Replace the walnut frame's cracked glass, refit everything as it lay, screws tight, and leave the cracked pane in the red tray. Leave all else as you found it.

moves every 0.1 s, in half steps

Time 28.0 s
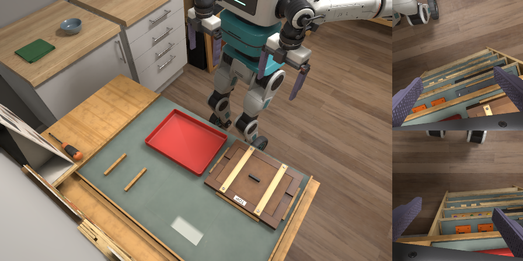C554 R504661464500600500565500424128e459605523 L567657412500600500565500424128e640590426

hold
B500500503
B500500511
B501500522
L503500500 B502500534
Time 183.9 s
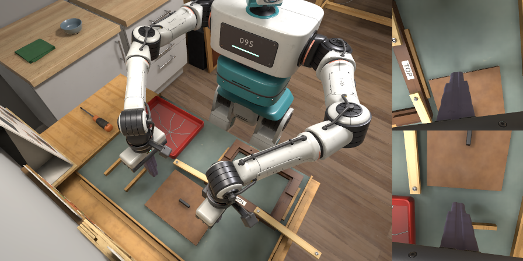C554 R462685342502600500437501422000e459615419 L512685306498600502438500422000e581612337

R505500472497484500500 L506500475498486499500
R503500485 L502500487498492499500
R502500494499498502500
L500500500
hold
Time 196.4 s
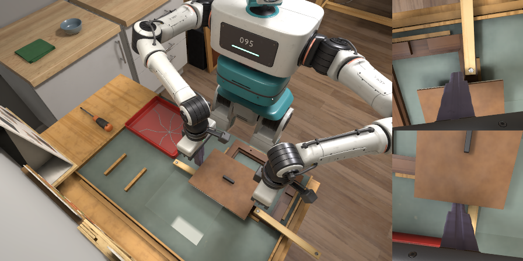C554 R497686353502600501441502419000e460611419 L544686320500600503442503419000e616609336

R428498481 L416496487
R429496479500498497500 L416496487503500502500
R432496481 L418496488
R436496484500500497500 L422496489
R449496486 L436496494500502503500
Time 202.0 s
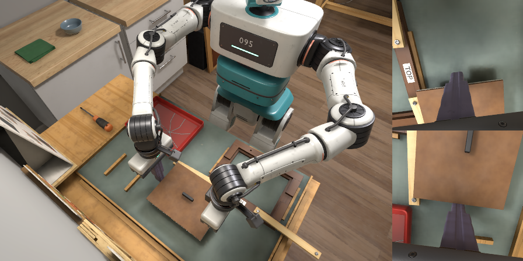C554 R469687340501600499441500419000e463616416 L516687307499600501442500419000e585612336

R586496524e486476512 L572496534e590484490
R592496526 L578496536e591484496
R595496526 L578496536
R595496526 L581496535
R595496526 L581496535
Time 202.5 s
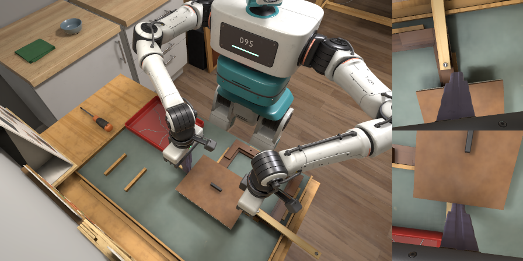C554 R491687348501600499441500419000e461611418 L538687315498600500442499419000e611609335

R595496526 L579496537
R595498526 L579498537
R593496524 L579498534e584508527
R589496524 L574498533e578508531
R575496519 L558496529
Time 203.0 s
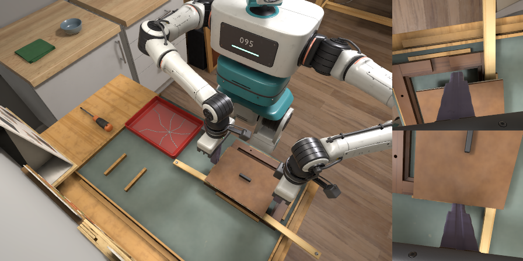C554 R514687356501600499441500419000e467608415 L561687323498600500442499419000e635612342

R557496513 L541496522
R534496504 L520498514
hold
hold
hold
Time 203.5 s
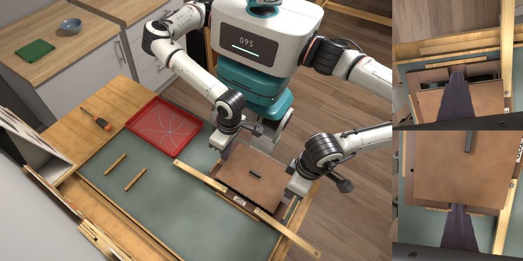C554 R521687359501600499441500419000e470608414 L568687325499600501442500419000e641614345

R511506495501500496500 L495506507504500501500
R511516498503500492500 L495516507508500499500
R511518498503500492500 L494520505508502499500
R508514496502500494500 L494516505507502500500
R511510495 L495510507504500501500
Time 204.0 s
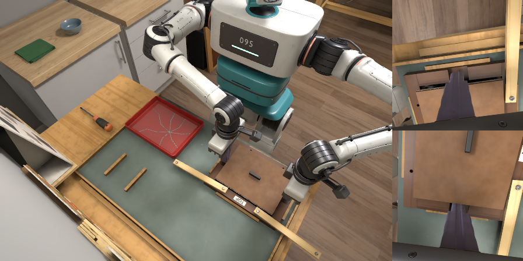C554 R521691359503600503441505419000e470611413 L568691325502600505441505419000e638614344

R511506495498500496500 L494508505
R509506494 L494508505
R507506493 L492508504
R506502492 L492504501
R503498490498500496500 L488500499
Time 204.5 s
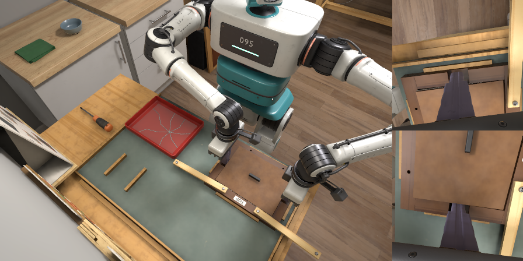C554 R521693359504600504441505419000e470613412 L568693325502600505442506419000e638615343

R501498488 L487498498
R504498488 L487498498
R504498491494500498500 L488498499499500504500
R507500493 L490502503498500506500
R507502493493500500500 L492502504498500506500
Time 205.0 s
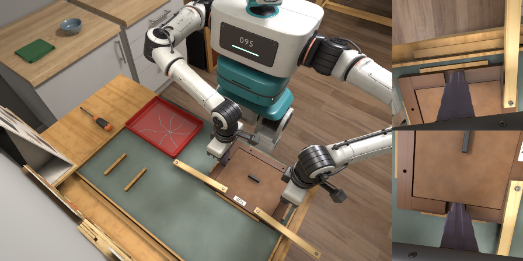C554 R520694358504600503441504419000e470613413 L567693324501600504442504419000e637615343

R509504494 L494504505498502506500
R508504496493500500500 L494506505498502506500
hold
R510502497496500499500 L495508507500500503500
L497508508500500503500
